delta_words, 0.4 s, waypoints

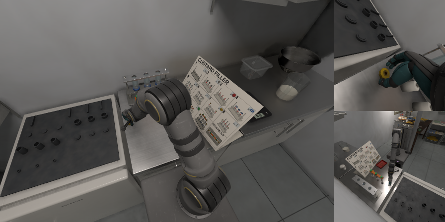R -210 666 456, -4 100 4, -64 -6 77, 41, tips 13 13 105, 20 66 105, 6 66 105. Base. Head -19 52. Camera 690, 0 78 62, 100 0 0

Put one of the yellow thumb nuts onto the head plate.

R down 6 tipaway 0 close 6t500505500i500496500m500496500 B500500500
